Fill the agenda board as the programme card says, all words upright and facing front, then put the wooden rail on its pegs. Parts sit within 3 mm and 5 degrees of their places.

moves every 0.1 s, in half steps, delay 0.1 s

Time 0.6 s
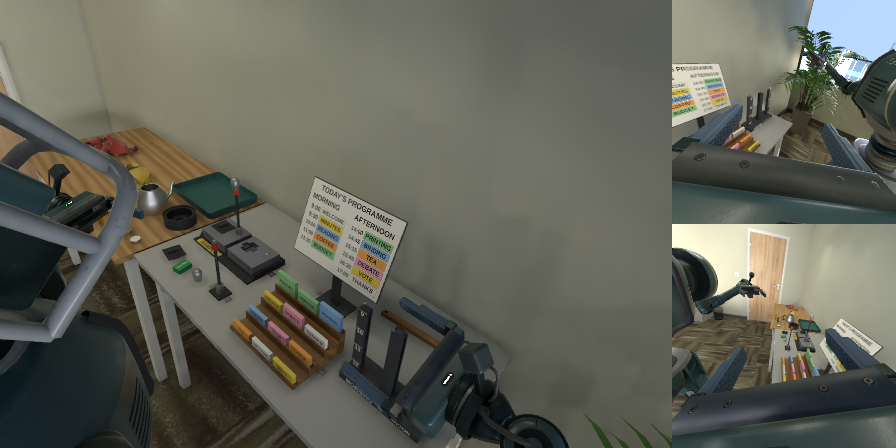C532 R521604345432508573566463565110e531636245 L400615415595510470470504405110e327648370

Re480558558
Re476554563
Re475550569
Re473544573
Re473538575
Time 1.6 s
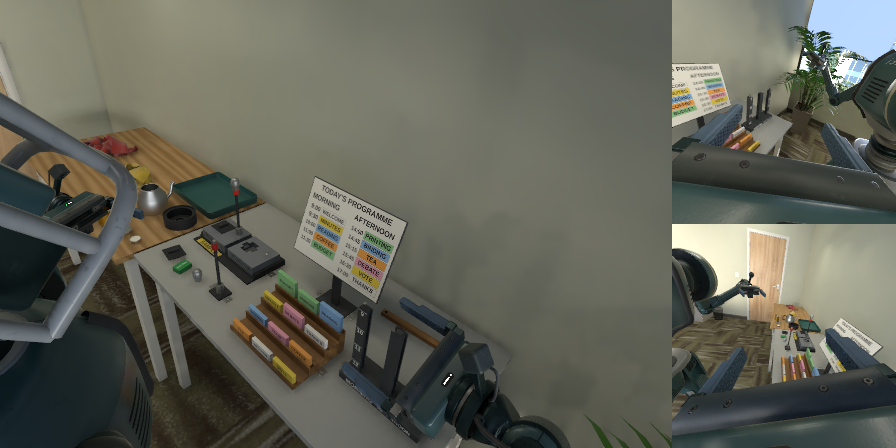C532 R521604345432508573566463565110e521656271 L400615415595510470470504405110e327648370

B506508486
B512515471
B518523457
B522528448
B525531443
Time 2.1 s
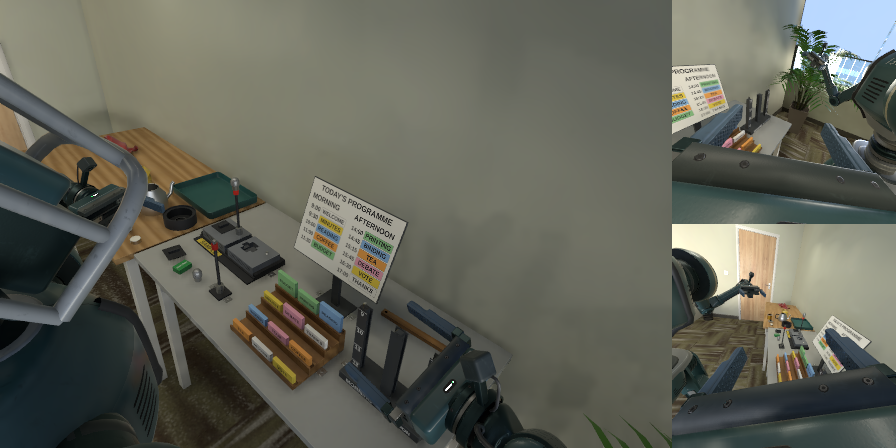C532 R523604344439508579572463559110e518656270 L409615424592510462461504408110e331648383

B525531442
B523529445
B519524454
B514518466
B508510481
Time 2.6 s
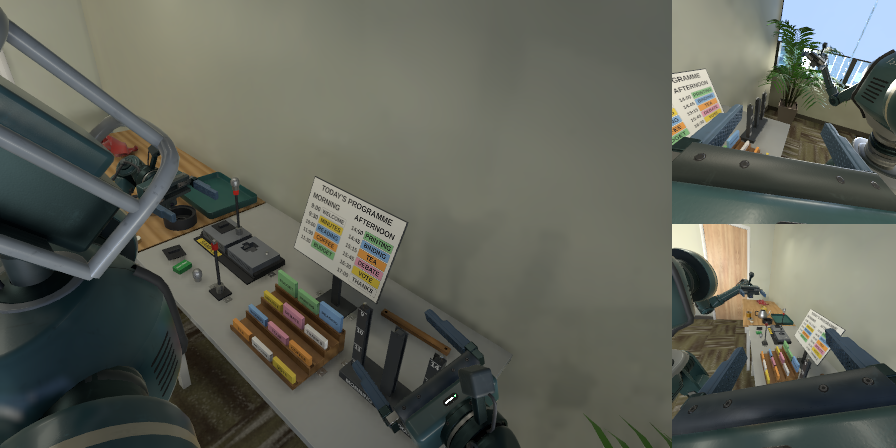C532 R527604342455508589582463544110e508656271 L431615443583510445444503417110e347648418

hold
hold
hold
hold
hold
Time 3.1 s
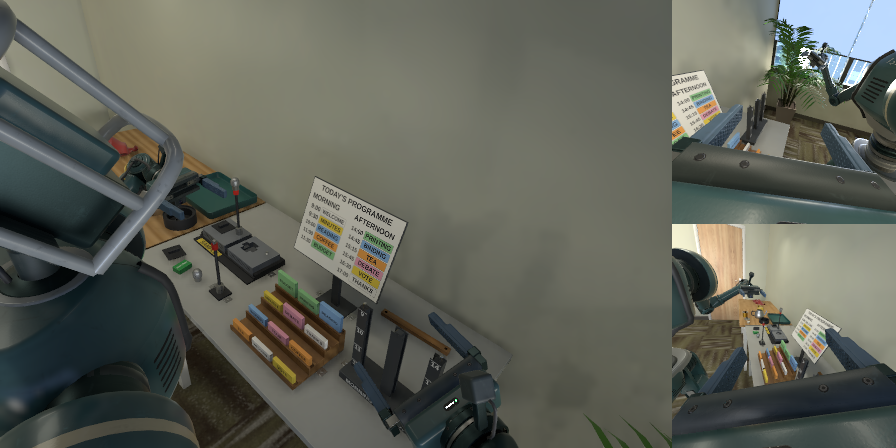C532 R527604341457508590582463543110e506656271 L433615444582510443443504418110e350648423

hold
hold
R496522521497506506460 L515522509502500502460
R493546545493514511460 L534546519505502506460
R491568565491520515460 L549566527507504509460
R493578573492522517460 L556576533507504511460
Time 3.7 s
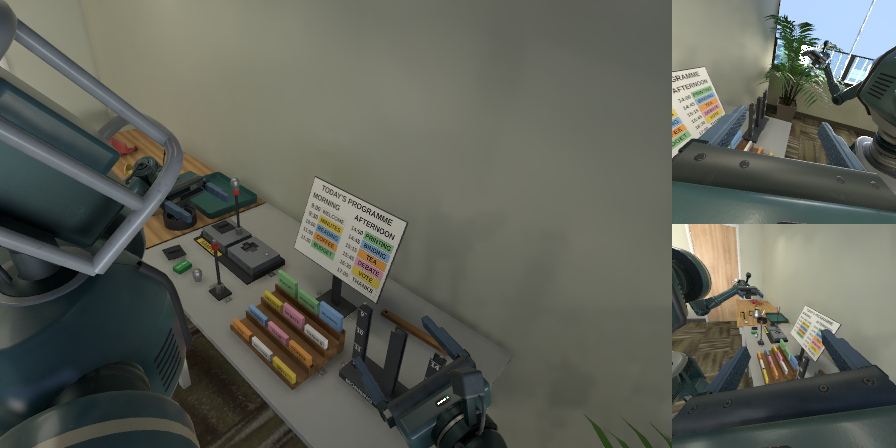C532 R527608346461508592586467540095e503659271 L436620446581512443442504418095e352649424

R496586575490522521460 L560584534512504515460
R498586575490522519460 L558584534514504519460
R500590574490524519460e446534524 L556586535516504522466
R503590572490524519460e449530527 L554586537519506524500
R505590572488524519460e453526529 L554584539519508526500
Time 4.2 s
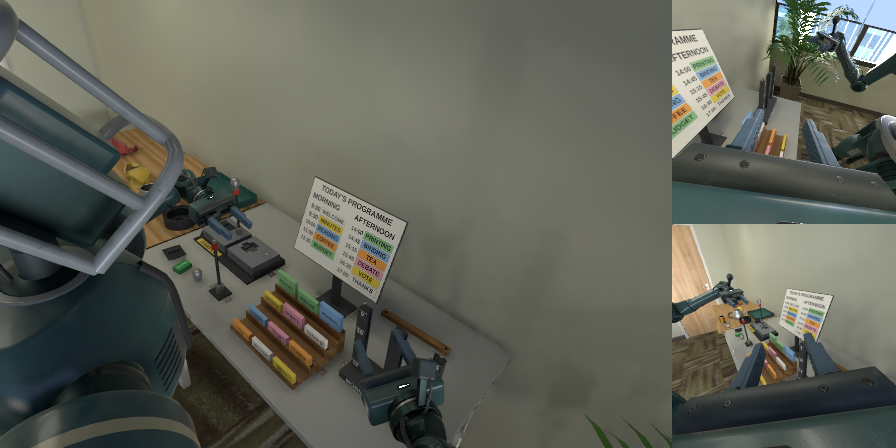C532 R526630365478511597596485523050e490668275 L451641454576529441438503422050e358645436

R507590570488522519460e457520531 L554582541519508528500
R507592570490522519500e457520535 L553582543519506524500
R507594570490524519500e458518538 L553584545518504520500
R507592568490524519500e460514542 L555582545514504517500
R509590565488524519500e462510546 L557578542512502515500
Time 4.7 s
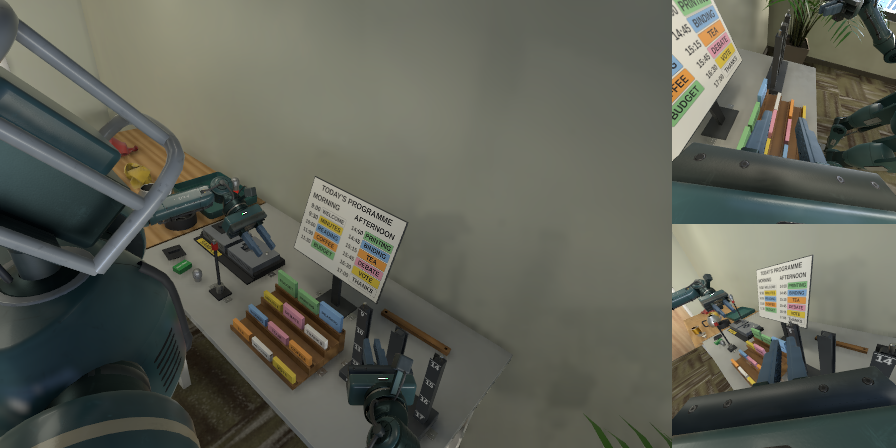C532 R528657386498519598600505501000e476675286 L466665466561555444432502427034e375638451

R508588563488522519500e465506548 L556574539509502511500
R506578558490520517500 L550568533507502509500
R502556542493516513500 L537548524505502508500
R500534522497510506500 L522528514
R499516508498504504500 L511512507
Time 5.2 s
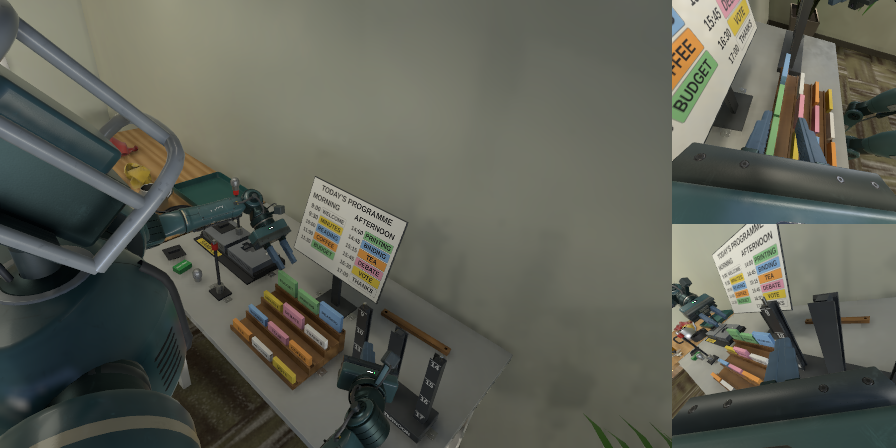C532 R529675399510527596597519484000e470675296 L477681474555563446430500429034e391642453

R500504502 L502504502
hold
hold
hold
R512500517 L494520505502500502500
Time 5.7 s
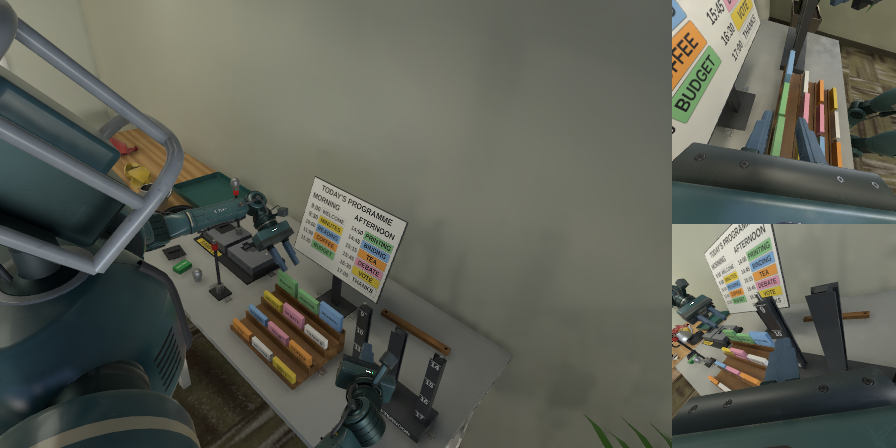C532 R529677400511528595596520483000e469675297 L478683474555564446430500429034e394642453

R522500534498500500500 L491540509
R527500546 L491552509
R525500544496498500500 L495550507500500502500
R520500536 L496538502
R515500527 L500526500
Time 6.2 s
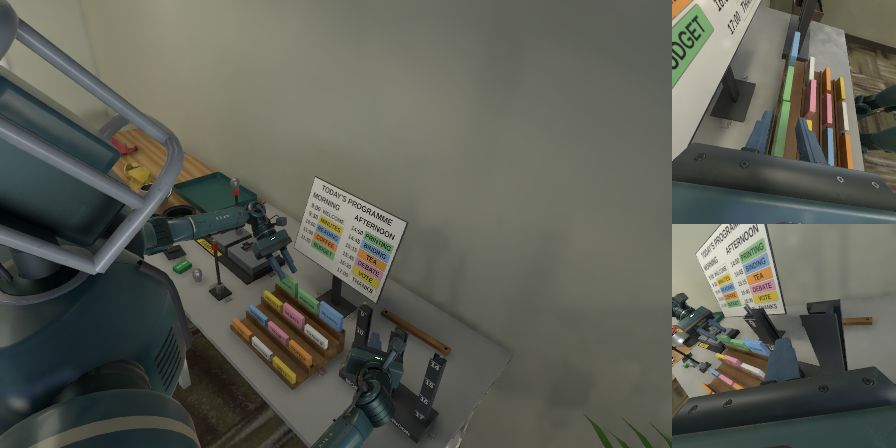C532 R535677410510530595596520483000e477672305 L476694476554565447430499429034e396644452

R507500513 L500512500
L500504500
hold
L500500500502500500466
hold
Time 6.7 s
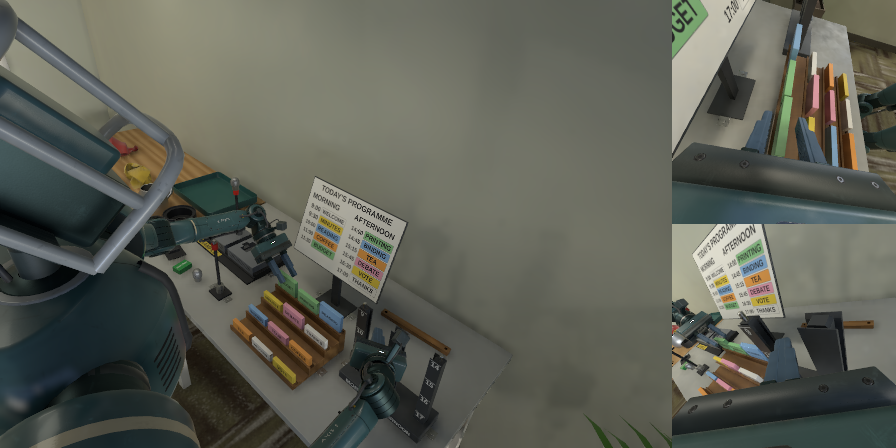C532 R536677411511530595596520483000e478672307 L476695476554565447430499429034e397645451

hold
hold
hold
hold
L500494500
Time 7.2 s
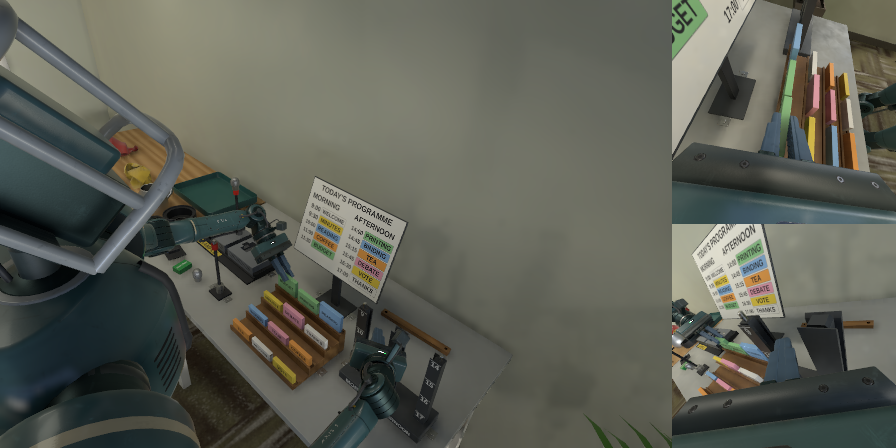C532 R536677411511530595596520483000e478672307 L476695476554566447430500429011e396645451

L500468498
L502438496
R500500500 L507412485
L513400475
L522398460e481482508
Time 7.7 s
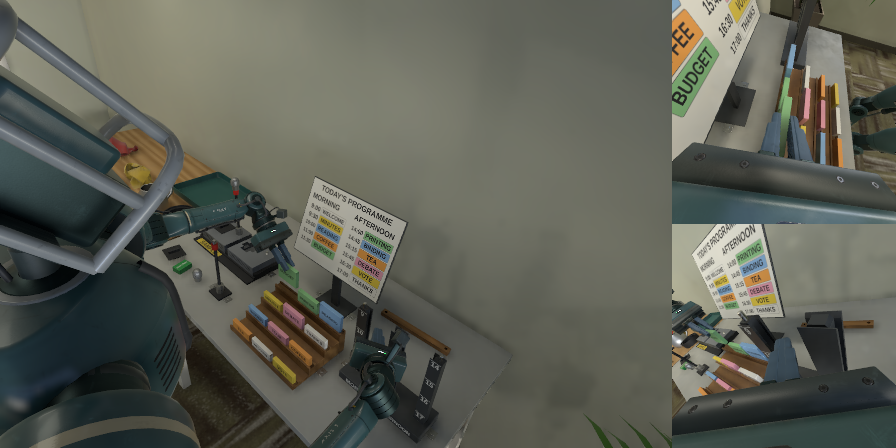C532 R536677411511530595596520483000e478672307 L477681474554566448430500429011e392641453

L531404449498500498500
L540416438
L547422433
L553434424
L556442420
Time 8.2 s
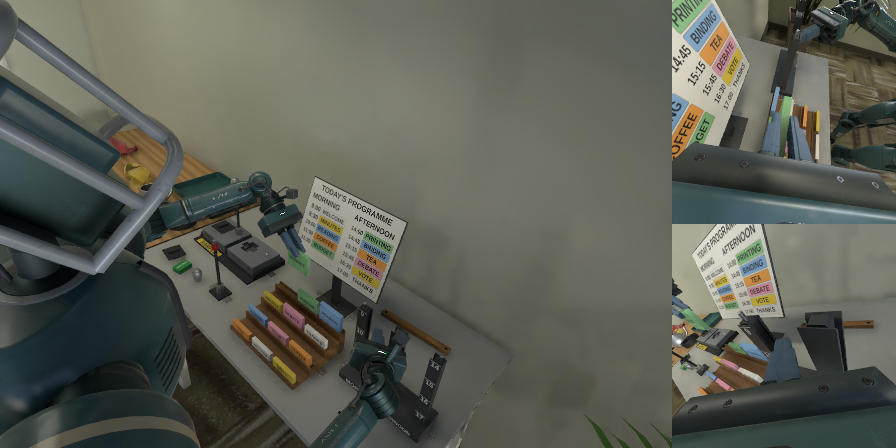C532 R536677411511530595596520483000e478672307 L487659459554566447430500429011e391638455

L560454417
L566460415
L568468415
L570474416
L572480414e577516482
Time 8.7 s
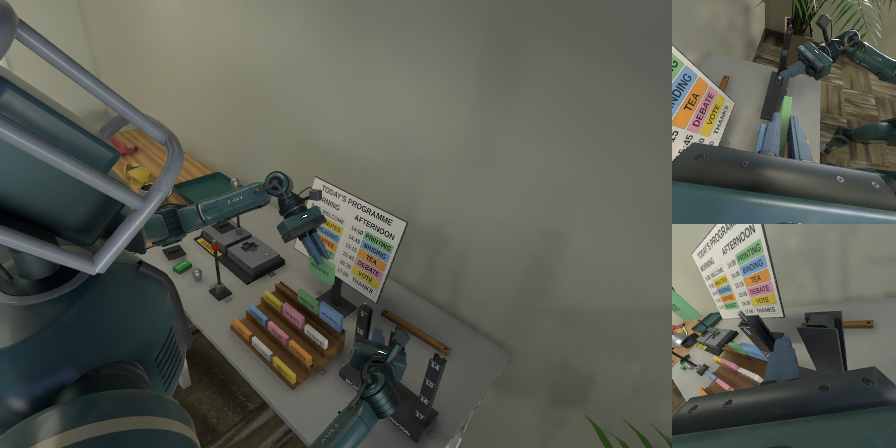C532 R536677411511530595596520483000e478672307 L503648437554566447430500429011e403639455

L574484416
L576492416
L576496420
L573500424
L568502433
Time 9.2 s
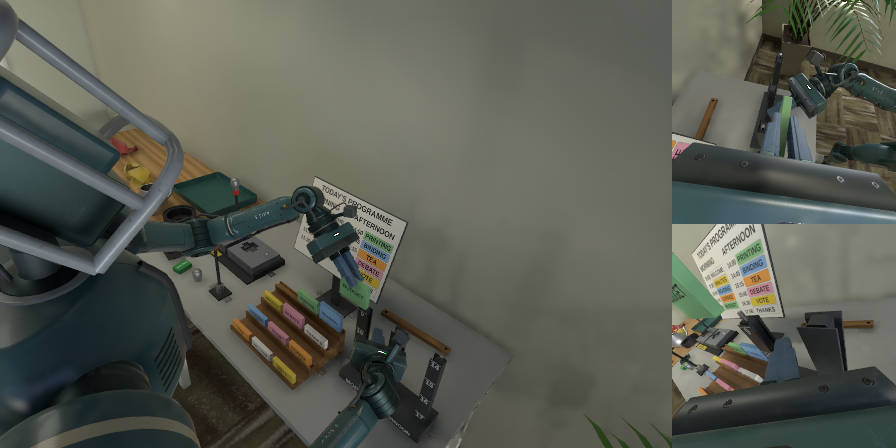C532 R536677411511530595596520483000e478672307 L523646415554566447430500429011e424641449

L547502453
L529502471
L513502489
hold
hold
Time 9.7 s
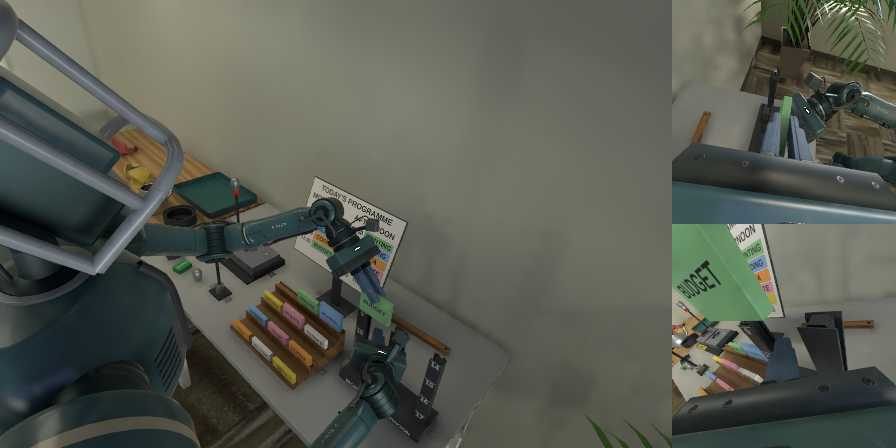C532 R536677411511530595596520483000e478672307 L532647406554566447430500428011e435641444

hold
hold
L520514520
L538528536
L533530531
L516526514
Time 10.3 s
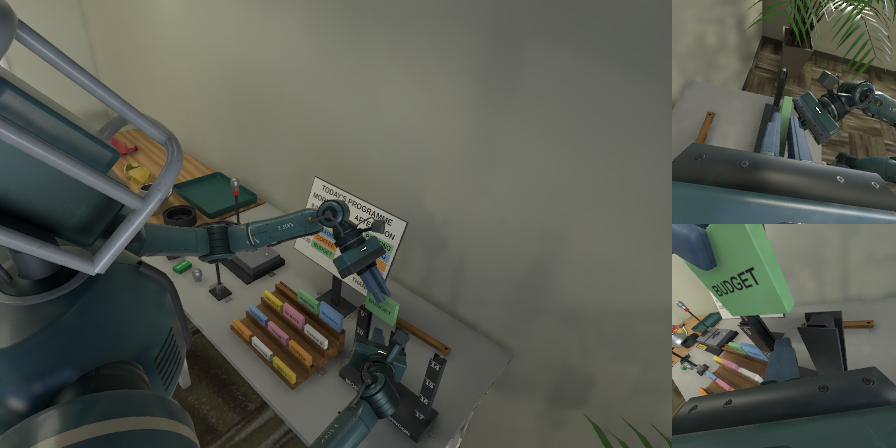C532 R536677411511530595596520483000e478672307 L537650411554566447430500429011e437641443

R500500498 L504526504
L500532500
L500536500
L500536502e495518488
L502528500
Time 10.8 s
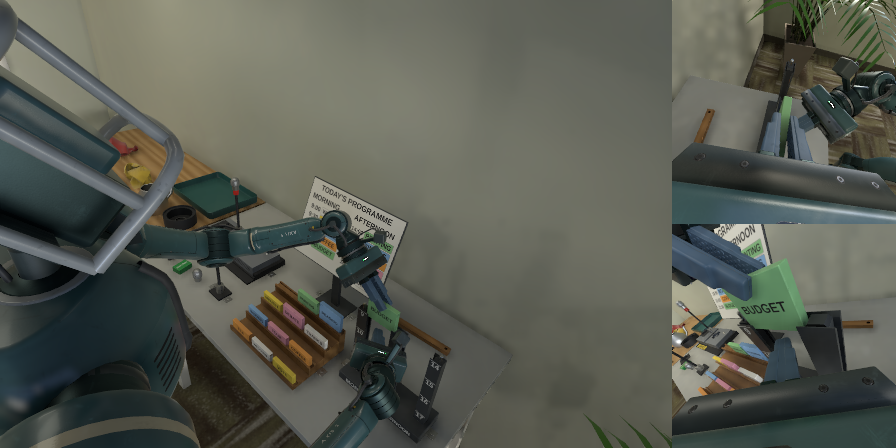C532 R536677411511530595596520483000e478672306 L538659412554566447430500429011e437643442

L502516500500500500513
hold
L500502500
hold
L496494502500500500510
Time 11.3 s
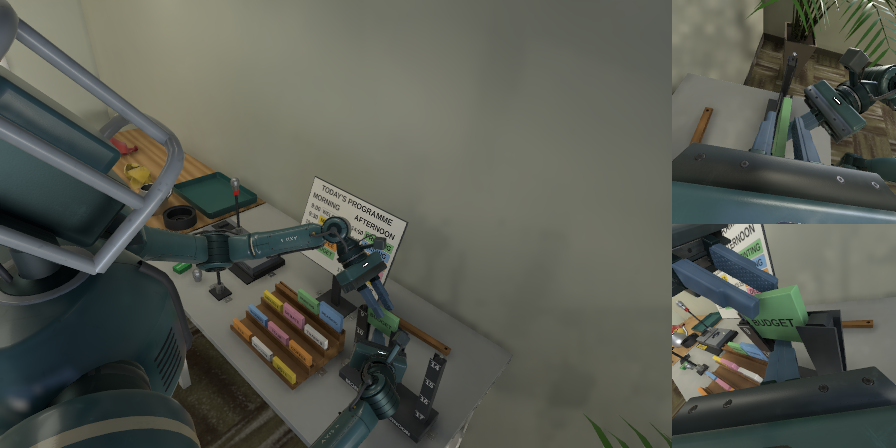C532 R536677411511530595596520483000e478672306 L538662411554566447430500429024e436645440

L487472509500500502500
R500504500 L474450519502500504500
R500522500498502502500 L443458528507500507500
R498544500494504503500 L413486533511500509500
R498556500492504503500e486504505 L399524530511500511500
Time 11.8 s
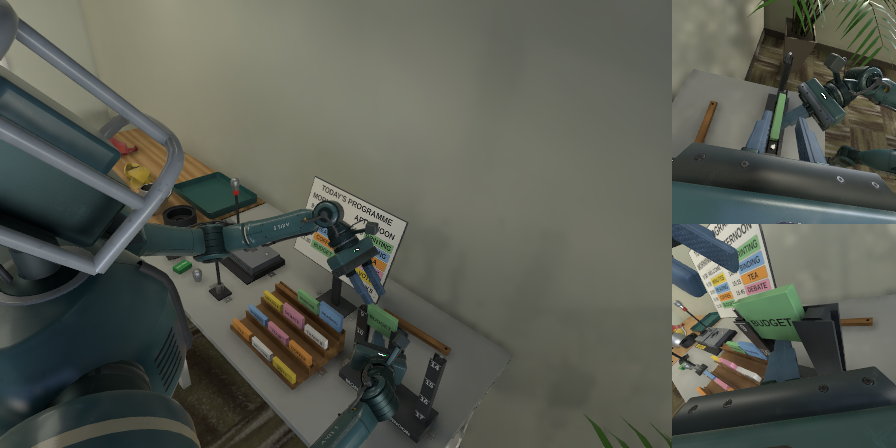C532 R536680411511531595596521482000e478672306 L530654416551569450430500428034e433642445

R498556500494504503500 L402552522509500509500
R500548500494504505500 L407574517507500509500
R500534500 L415584515507500509500
R500516500498502500500 L423590512507500507500
L431594511507500507500
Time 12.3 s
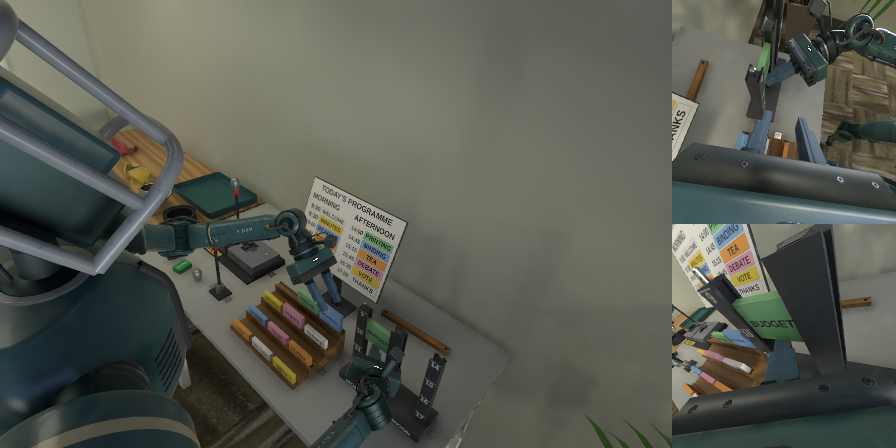C532 R536692411513535593595522478000e476672307 L505670422546577456430500428034e410645451

R500502500 L437600510507500507500
L446604507507502507500
L458604506507500507500e464520482
L470596505505500508500
L484570502505500506500
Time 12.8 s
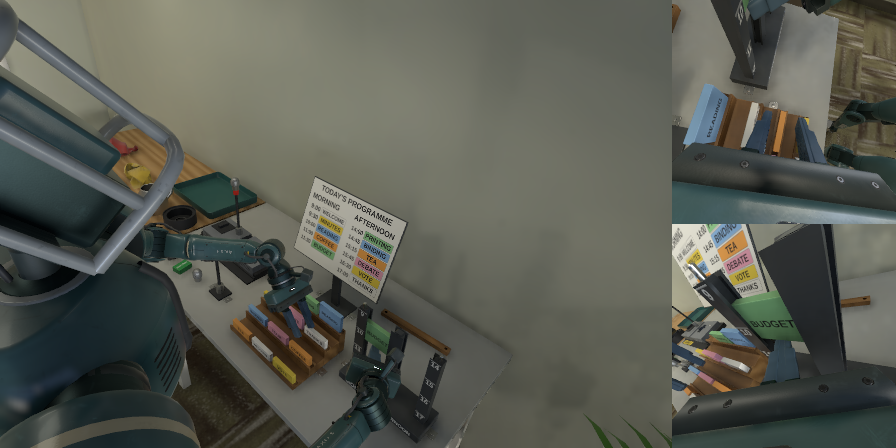C532 R536692411513536592595522478000e476672307 L491696424541582460430500428034e395648449

L494544501
L498520500
hold
hold
hold
hold
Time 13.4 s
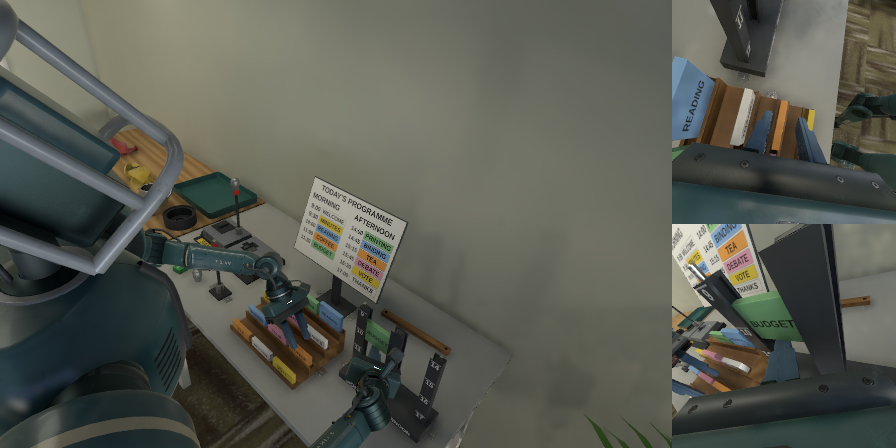C532 R536692411514536592595522478000e476672307 L489704424539584461430500429034e393651447

L502524502500500502500
L504548504
L502552502500500502500
L500538500
L500520500
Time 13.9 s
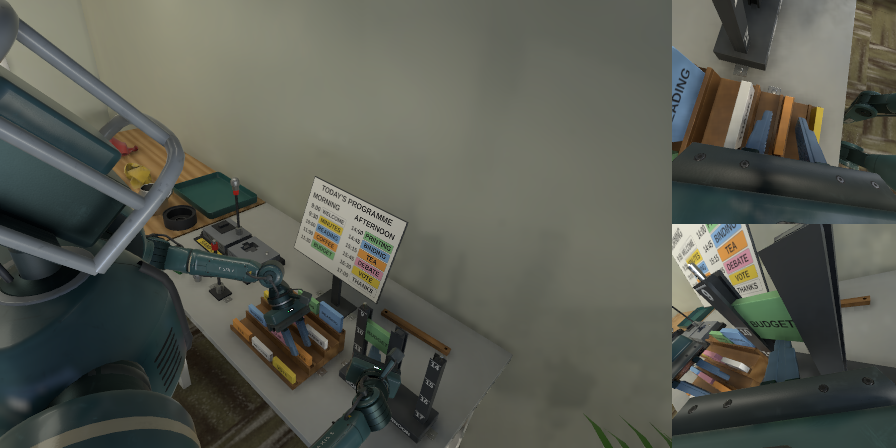C532 R536692411514536592595522478000e476672307 L490712424538584461430499429034e395653445

hold
hold
L500498500500500500466
hold
hold
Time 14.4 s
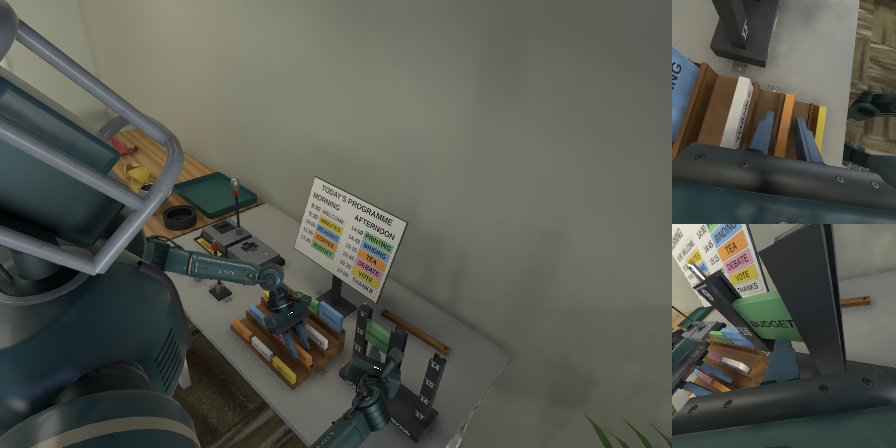C532 R536692411514536592595522478000e476672307 L490714424538584462430499429019e395654444

hold
hold
hold
L500496500
L502470500
L506438499
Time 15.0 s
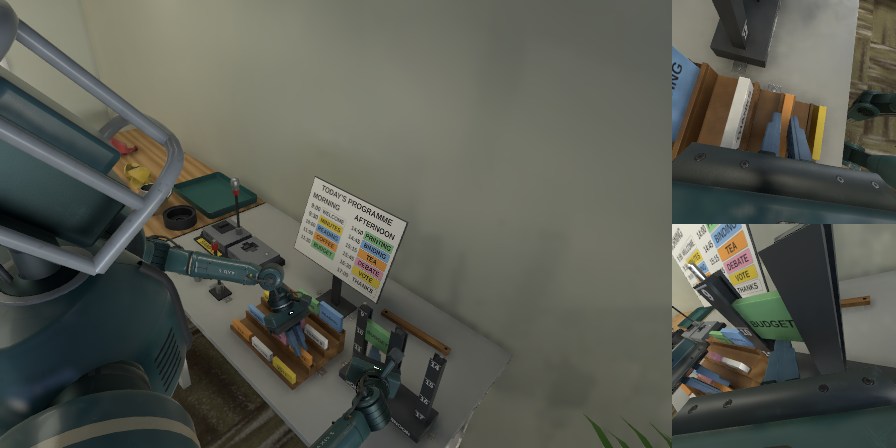C532 R536692411514536592595522478000e476672307 L490713424538584462430499429011e395653445

L518410498
L528402495
L541398492
L553400489
L561404486
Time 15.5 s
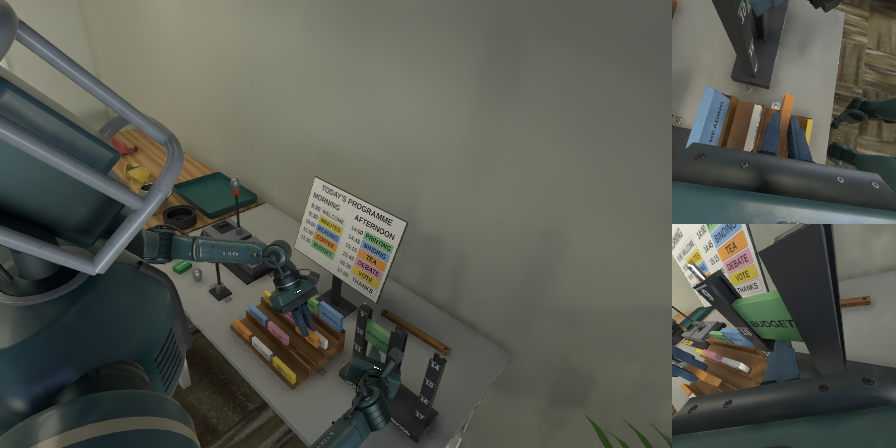C532 R536692411514536592595522478000e476672307 L497689423538584462430499428011e404648449

L567410485
L571414483e588486493
L574422478
L580426472
L583434465500500498500
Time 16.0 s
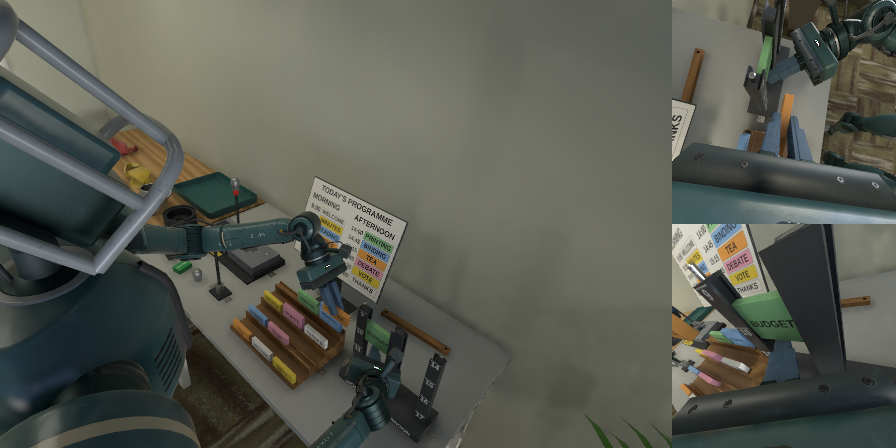C532 R536692411514536592595522478000e476672307 L513669419538584461430499428011e422644448

L582446459
L574462458
L553482466
L532494477
L513500489
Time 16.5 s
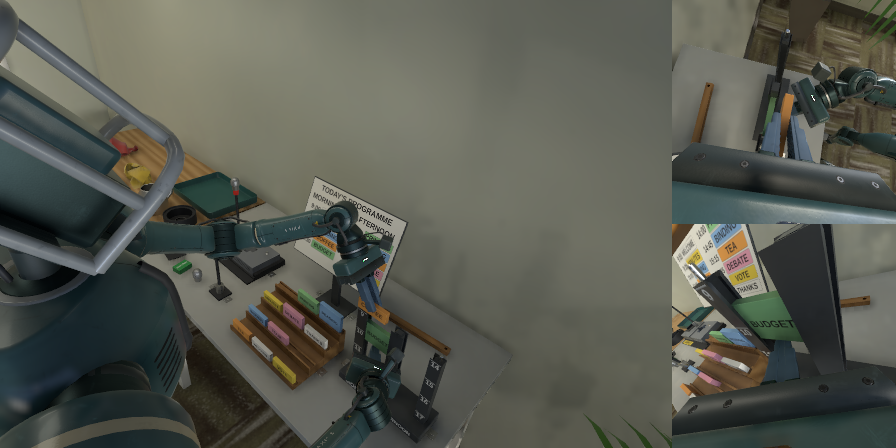C532 R536692411514536592595522478000e476672307 L532657409538584461430499429011e442637442

hold
hold
L500500502
hold
hold
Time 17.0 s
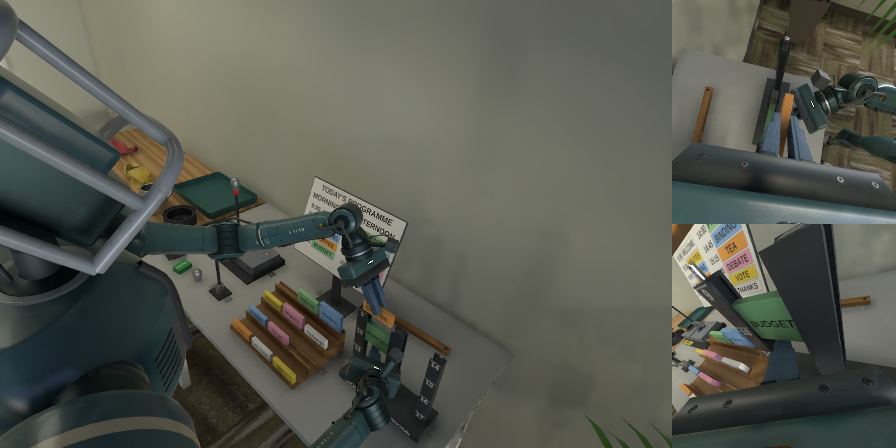C532 R536692411514536592595522478000e476672307 L534657408539584462430499428011e444637441

hold
L511506513
L523514524502500502500
L520520520
L511524509
L502528504
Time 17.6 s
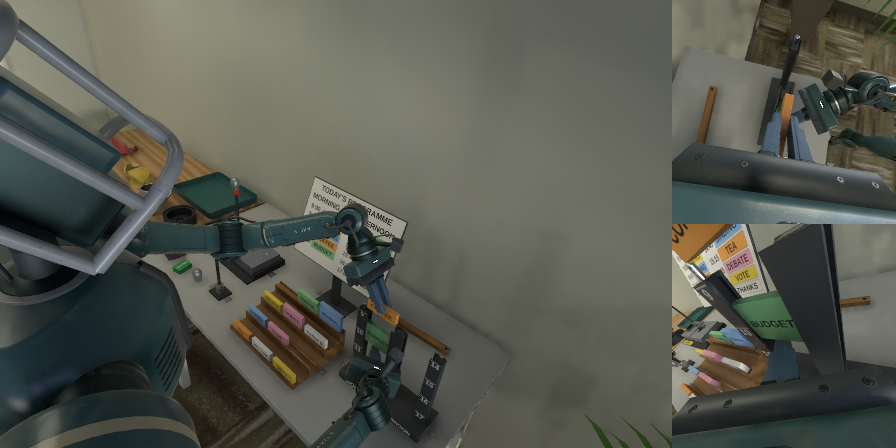C532 R536692411514536592595522478000e476672307 L537659411538584462430499428011e446636440

L500532502
L500536500
L502536500500500500500
L502528500
L500516502500500500513
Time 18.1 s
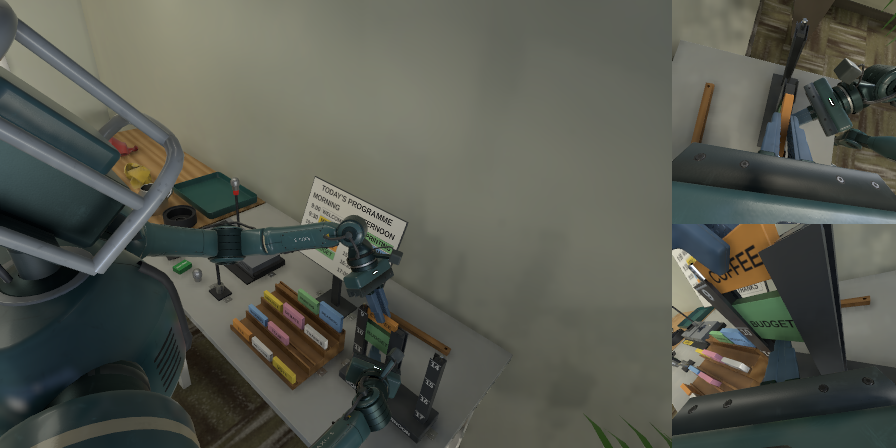C532 R536692411514536592595522478000e476672307 L538668412538584462430499429011e444639439

L500508502500500500500
hold
hold
L500494500500500500510
L494472505500500498500
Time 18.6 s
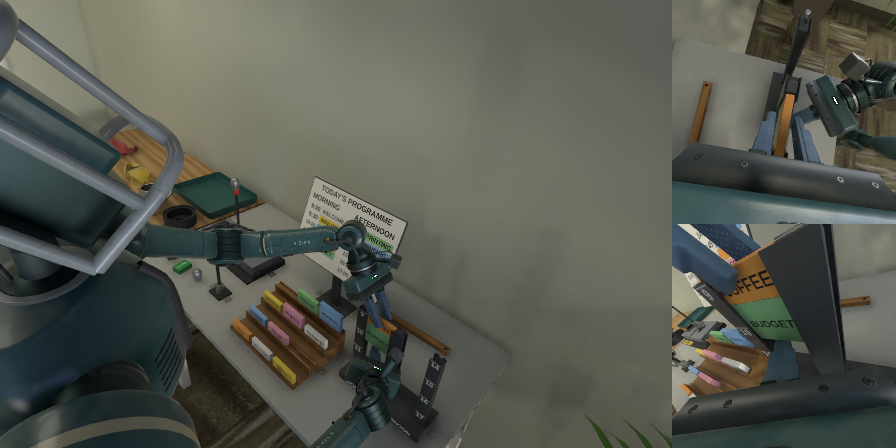C532 R536692411514536592595522478000e476672307 L538670412538584462430499429024e444639438

R500502500 L486450516498500496500e491492513
R500518500498502502500 L466446538493500493500e467500528
R500536500496504502500 L446464558489500489500e439510536
R500538500494504503500 L435492573487500489500
R498526500 L435518573489500489500
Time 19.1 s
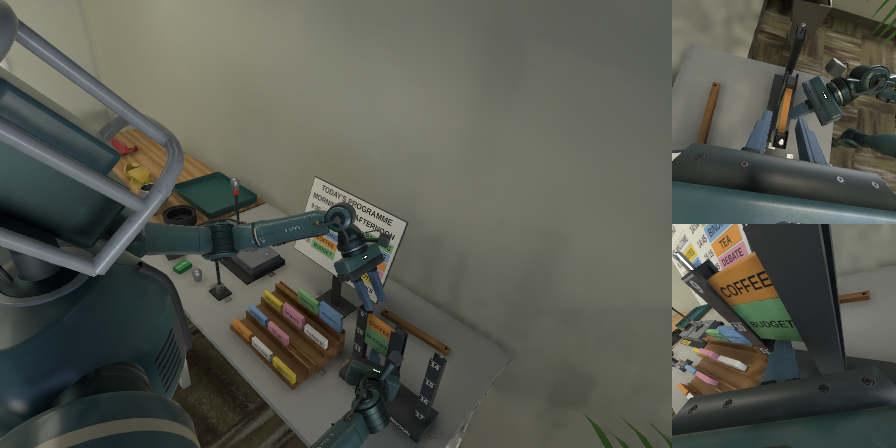C532 R536696411514537592594523476000e475672308 L531660419542581458430500428034e437639444

R500514498 L437540571491500491500
L441552568491500491500
L446564564491500491500
L453570555491500491500
L462576544491500493500
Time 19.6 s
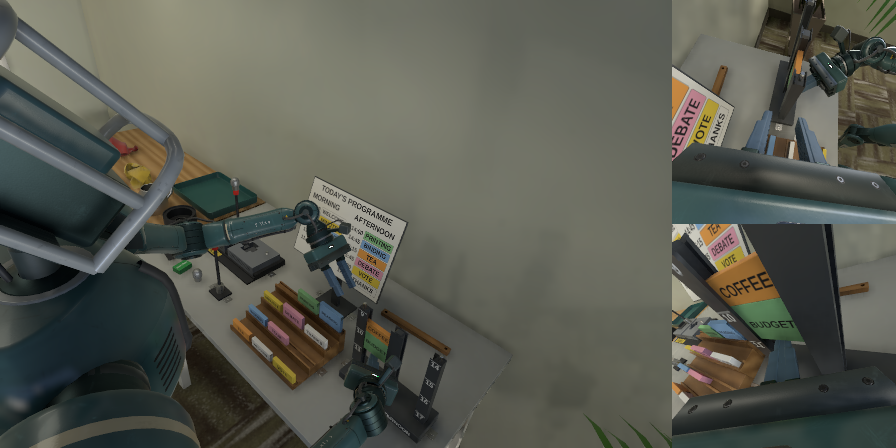C532 R536700411515538591594523475000e475672308 L516670437549572451430499428034e417645449

L475574529493500493500
L487558515495500494500
L495538507
L500514502498500500500
hold
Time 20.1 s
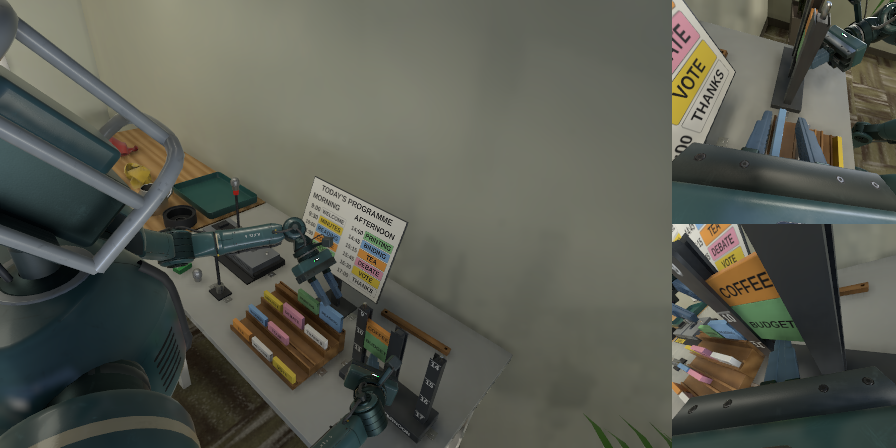C532 R536700411515539591594523475000e475672308 L509686444553566447430499429034e410649447

L500500498500500500500
hold
hold
hold
L502516500
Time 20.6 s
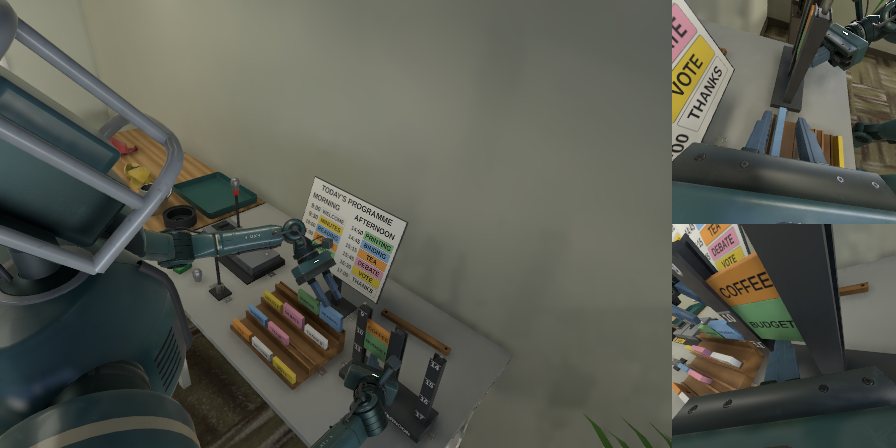C532 R536700411515538591594523475000e475672308 L509686444553566447430499429034e410650447

L502534500
L502544498
L502538498
L500528500
L500520500
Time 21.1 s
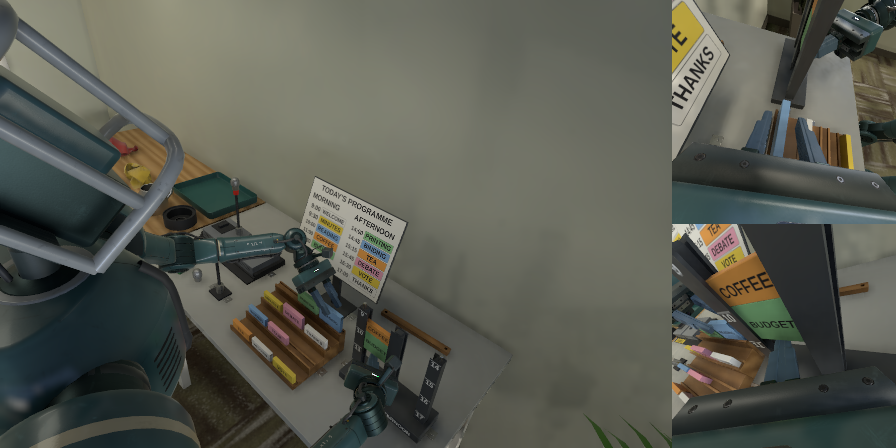C532 R536700411515538591594523475000e475672308 L510695444553566447430499429034e412651445

hold
L500504500
hold
L500500500500500500466
hold
hold
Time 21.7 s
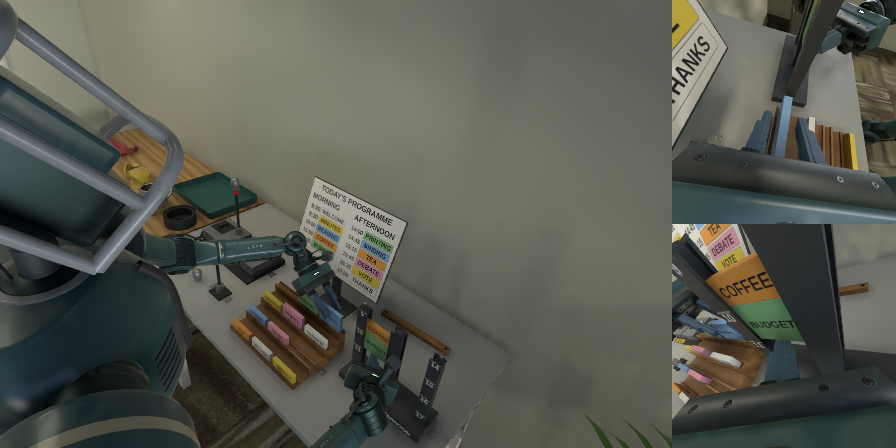C532 R536700411515538591594523475000e475672308 L510697444553566447430499429031e412652444

hold
hold
hold
L500482500
L500452500e495494509
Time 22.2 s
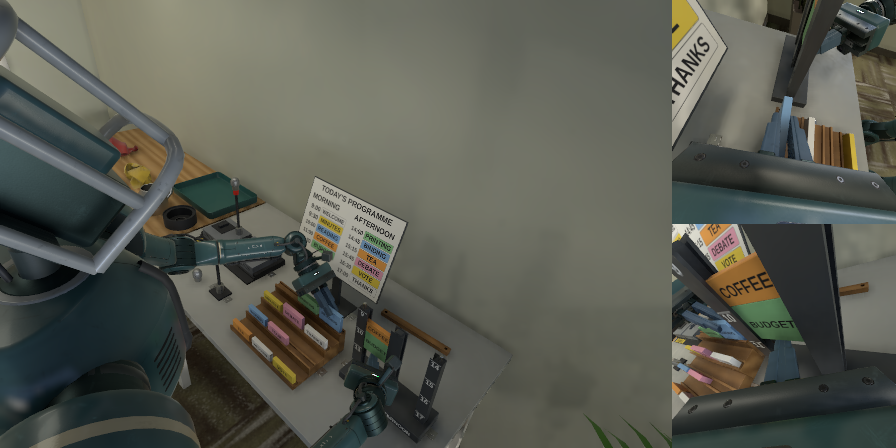C532 R536700411515538591594523475000e475672308 L510696444553566447430499429011e412652444

L500420498
R500500500 L501398494
L503388490
L506388483
L511390473
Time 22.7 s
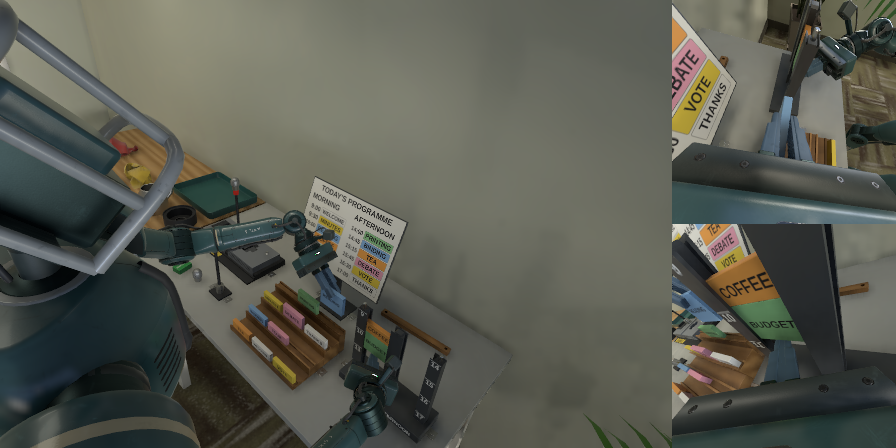C532 R536700411515538591594523475000e475672308 L510673442553567447430499428011e411646450

L516394462
L527406447
L539422432500502498500e552488495
L552446418e563498484
L562472413
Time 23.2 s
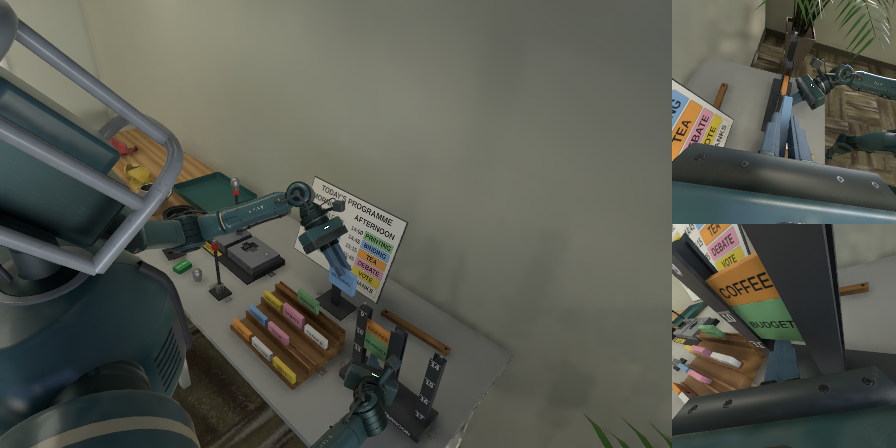C532 R536700411515538591594523475000e475672308 L517649429553566447430499429011e422641451

L566492415
L566506421
L556510438
L538508460
L518506480
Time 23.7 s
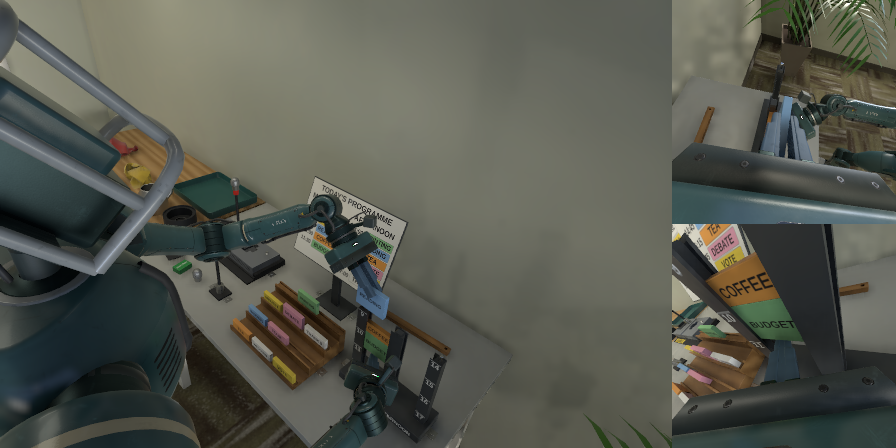C532 R536700411515538591594523475000e475672308 L532648410553566447429499429011e435641444

hold
hold
hold
hold
hold
L513504513
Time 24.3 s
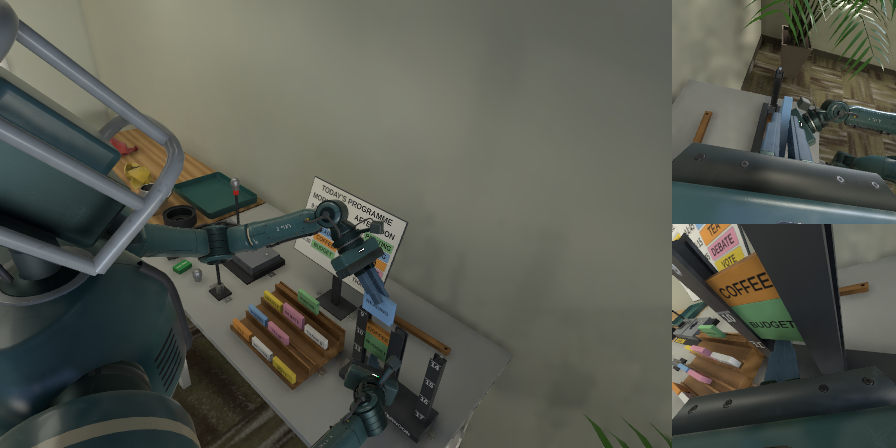C532 R536700411515538591594523475000e475672308 L534649408553566447430499429011e437641443

L523510524498498500500
L520516520
L509522511
L502528504
L502532500
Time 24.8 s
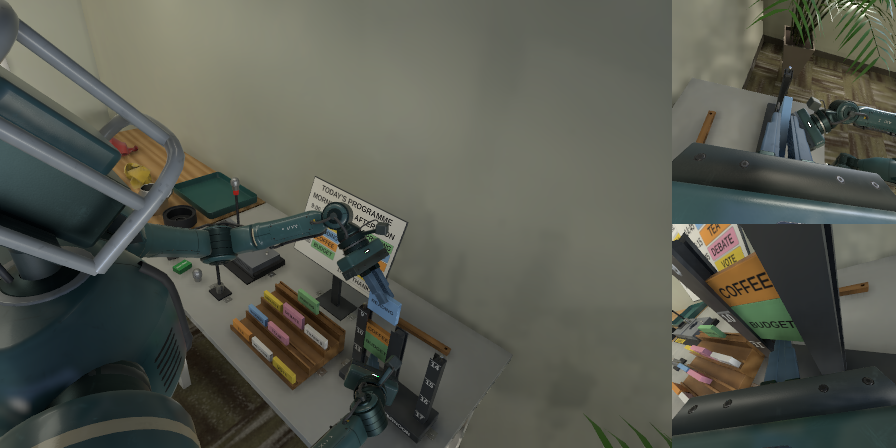C532 R536700411515538591594523475000e475672308 L538653412553566447430499428011e438641442

L502534500
L500534500
L500530502
L500518502502500500513
hold
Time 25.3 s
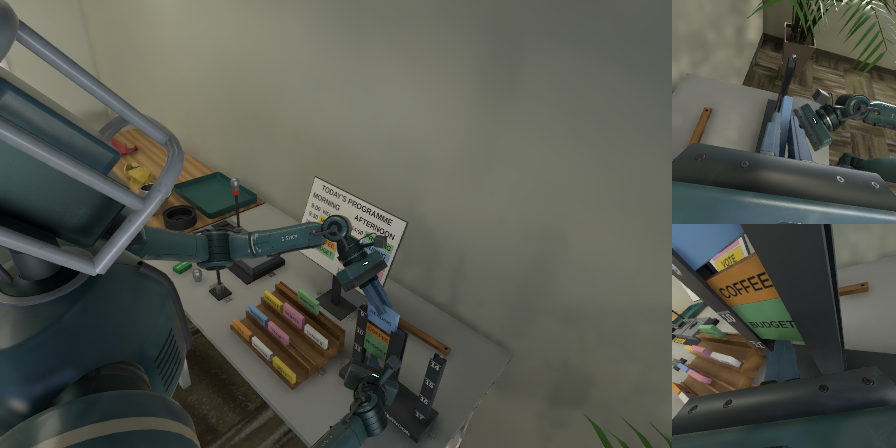C532 R536700411515538591594523475000e475672308 L538661411553566447430499429012e437644441

hold
hold
L498496500500500500510
L489476509
R500502500 L476456521502500502500e489488515
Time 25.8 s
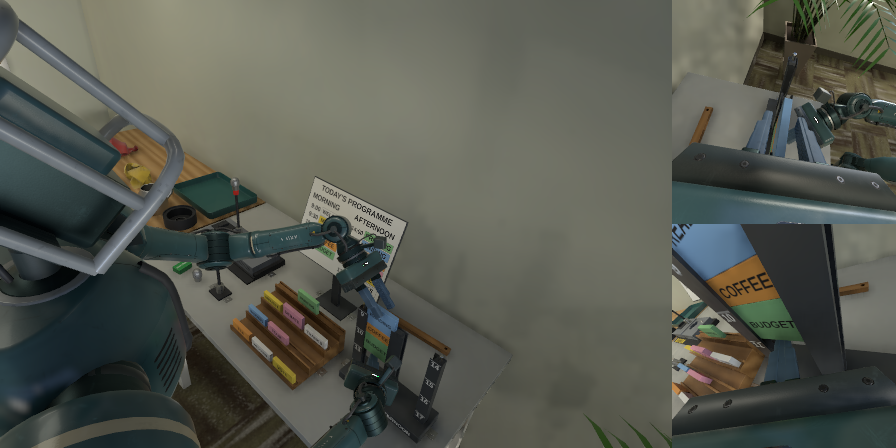C532 R536700411515539591594523475000e475672308 L538661412553566447430499429034e437644441

R500522500498502502500 L452458539505500506500
R500544500494504503500 L429480555507500507500
R498558500492504503500 L416502565507500507500
R498556500492504503500 L414518565505500506500
R500548500494504503500 L414528563505500506500
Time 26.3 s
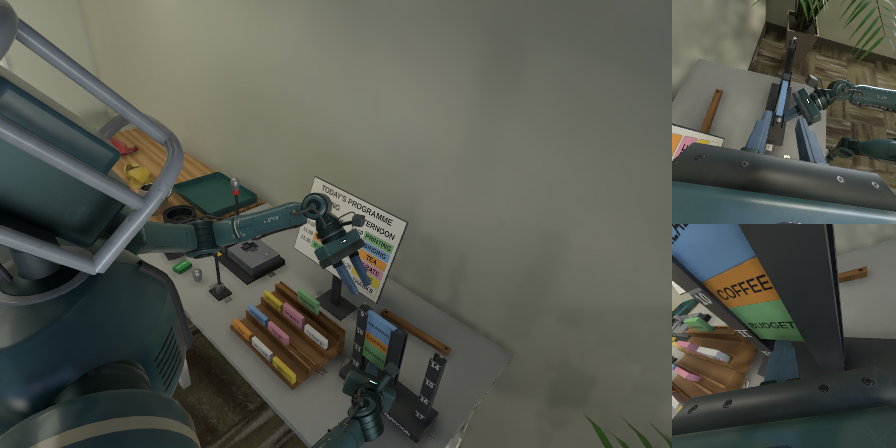C532 R536711411516543589593524471000e476672309 L520656426550571451430500428034e422641450

R500532500496504502500 L418534561505500506500
R500518500 L418538563505502506500
L420540560504502504500
L420544560504500504500e424496508
L422548558503500506500
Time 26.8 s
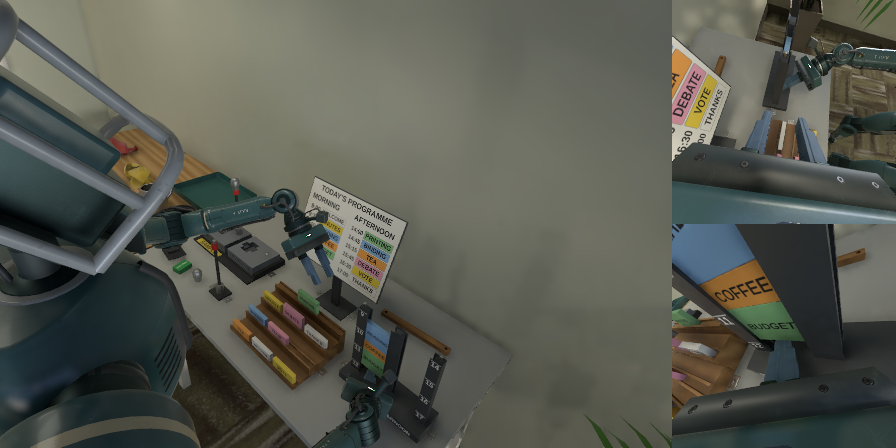C532 R536715411517545588592524469000e476671310 L501664441548574453430500429034e405640454

L422552558503500506500
L425554556505500506500
L425560554505500506500
L429564553505500506500
L431570551505500506500
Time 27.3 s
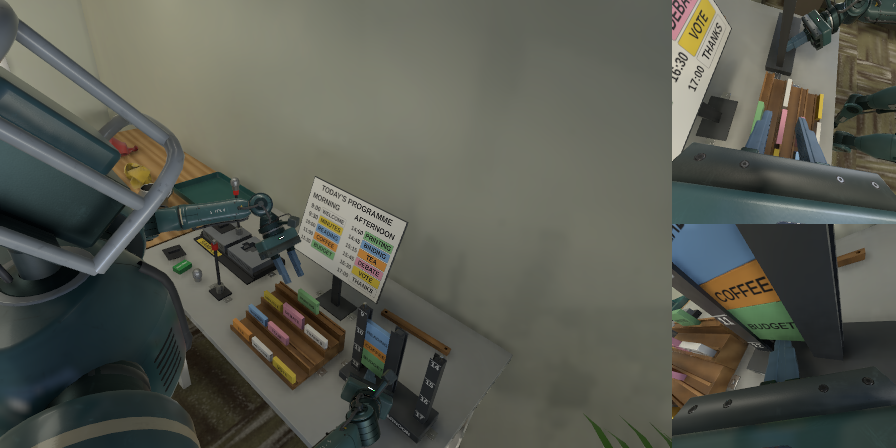C532 R536715411517545588592524469000e476671310 L481678456544578456430499428034e387638455

L438574546505500506500
L450580537507500505500
L465574528507500505500
L479556514
L491536507502500504500
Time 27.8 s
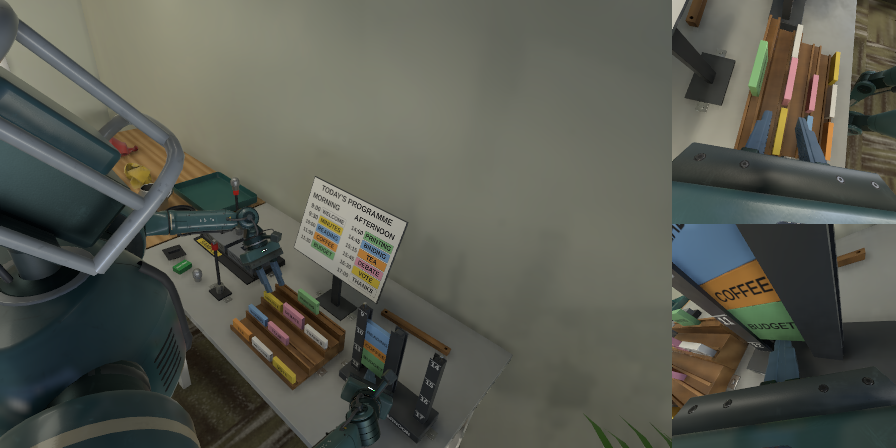C532 R536715411517545588592524469000e476671310 L467698466541582459430499429034e380638453

L498516502
hold
L500500500
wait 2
L500520500500500498500
L498540498
